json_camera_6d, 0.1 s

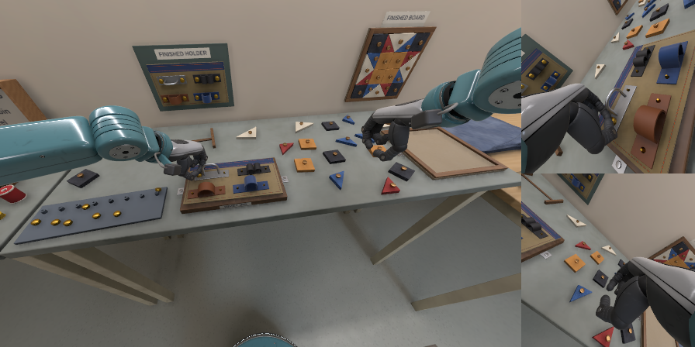R 253 -46 394, 0 70 71, -15 -71 69, 4, tips 18 33 107, 18 61 108, 6 44 74. L -175 3 488, 1 69 73, -37 68 -64, 0, tips 17 -40 104, 20 -50 106, 7 -44 64. Base. Head -9 46. Camera 381, 0 -70 -71
{"right": {"position": [0.253, -0.046, 0.394], "rotation": [-0.989, 0.105, -0.107, -0.150, -0.707, 0.691], "gripper": 0.004, "thumb": [0.018, 0.033, 0.107], "index": [0.018, 0.061, 0.108], "middle": [0.006, 0.044, 0.074]}, "left": {"position": [-0.175, 0.003, 0.488], "rotation": [0.931, 0.258, -0.259, -0.365, 0.681, -0.635], "gripper": 0.000, "thumb": [0.017, -0.040, 0.104], "index": [0.020, -0.050, 0.106], "middle": [0.007, -0.044, 0.064]}, "base": [0.000, 0.000, 0.000], "head": [-0.153, 0.798]}

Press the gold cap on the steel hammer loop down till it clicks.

{"right": {"position": [0.252, -0.048, 0.396], "rotation": [-0.989, 0.105, -0.106, -0.150, -0.706, 0.692], "gripper": 0.004, "thumb": [0.018, 0.033, 0.107], "index": [0.018, 0.060, 0.108], "middle": [0.006, 0.043, 0.074]}, "left": {"position": [-0.176, 0.013, 0.495], "rotation": [0.931, 0.260, -0.255, -0.364, 0.666, -0.651], "gripper": 0.000, "thumb": [0.021, -0.063, 0.089], "index": [0.025, -0.030, 0.091], "middle": [0.007, -0.045, 0.063]}, "base": [0.000, 0.000, 0.000], "head": [-0.154, 0.798]}
